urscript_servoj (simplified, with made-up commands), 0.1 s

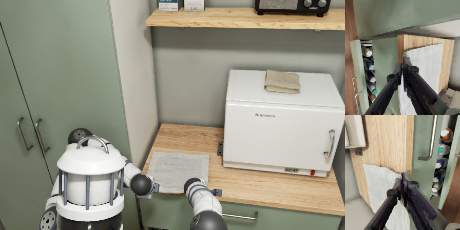R joints 144 -9 50 78 -76 -25 -42, 542 151 873, 51 43 -74, -57 -48 -67, 2. L joints 147 48 56 135 -109 -97 34, 404 294 872, 44 51 -74, 57 48 67, 2. Torso joints 387. Camera -68 -513 1798, 50 68 -53, 79 -62 -4
right: servoj([2.5075, -0.1519, 0.8653, 1.3559, -1.3304, -0.4374, -0.7408])
right: rq_move(250)
left: servoj([2.5668, 0.8342, 0.9817, 2.3512, -1.9054, -1.6950, 0.5879])
left: rq_move(251)
set_torso([0.387])

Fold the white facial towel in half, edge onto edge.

right: servoj([2.5282, -0.1284, 0.8901, 1.3839, -1.2988, -0.4789, -0.7734])
right: rq_move(255)
left: servoj([2.5793, 0.8138, 1.0021, 2.3505, -1.8501, -1.7108, 0.5961])
left: rq_move(254)
